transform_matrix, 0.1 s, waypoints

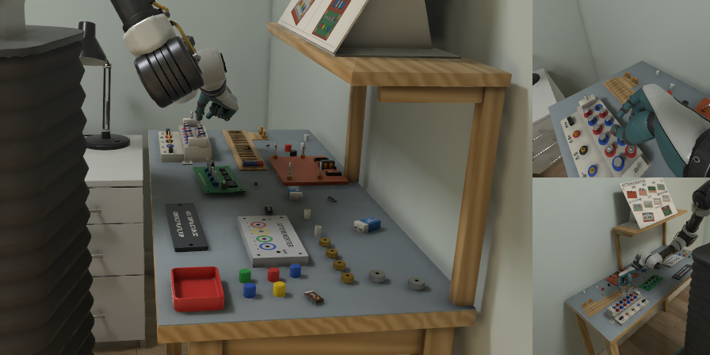R 396 -342 94, 39 47 -79, 77 -64 0, 6, tips 15 32 124, 16 61 125, 6 45 69, -10 42 61, -21 40 57. Base. Camera -1236 -644 474, 95 9 -31, 10 -99 4
matrix: 0.502 0.771 0.392 0.396 0.608 -0.637 0.474 -0.342 0.615 0.000 -0.789 0.094; gripper: 0.006; thumb: 0.015 0.032 0.124; index: 0.016 0.061 0.125; middle: 0.006 0.045 0.069; ring: -0.010 0.042 0.061; little: -0.021 0.040 0.057
base: 0.000 0.000 0.000

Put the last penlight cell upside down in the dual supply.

matrix: 0.436 0.883 0.175 0.376 0.818 -0.470 0.332 -0.362 0.375 -0.002 -0.927 0.120; index: 0.016 0.062 0.125; middle: 0.006 0.045 0.071; ring: -0.010 0.042 0.063; little: -0.021 0.040 0.059
base: 0.000 0.000 0.001
